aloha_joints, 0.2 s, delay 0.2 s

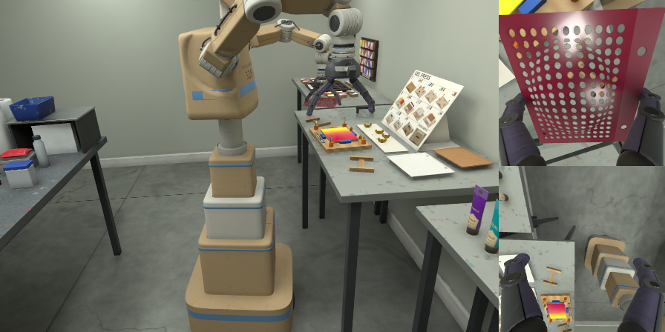R joints 142 43 -141 89 -81 35 -64, 393 -430 1129, -1 0 -100, -99 -12 1, 126, tips 0 -87 138, 0 87 138. L joints 103 50 -122 78 -69 12 100, 423 448 931, 0 0 -100, -95 32 0, 126, tips 0 89 137, 0 -89 137. Torso joints 557. Base. Camera 251 -1444 1412, -11 91 -40, 99 10 -6
[1.798, 0.866, -2.138, 1.368, -1.198, 0.214, 1.745, 1.00, 0.000, 0.089, 0.137, 0.000, -0.089, 0.137, 2.477, 0.744, -2.455, 1.546, -1.411, 0.615, -1.125, 1.00, 0.000, -0.087, 0.138, 0.000, 0.087, 0.138, 0.557, 0.000, 0.000, 0.000]

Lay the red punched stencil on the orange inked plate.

[1.800, 0.779, -2.153, 1.365, -1.179, 0.235, 1.514, 1.00, 0.000, 0.064, 0.147, 0.000, -0.044, 0.149, 2.477, 0.744, -2.455, 1.547, -1.411, 0.615, -1.125, 1.00, 0.000, -0.088, 0.138, 0.000, 0.087, 0.138, 0.557, 0.000, 0.000, 0.000]
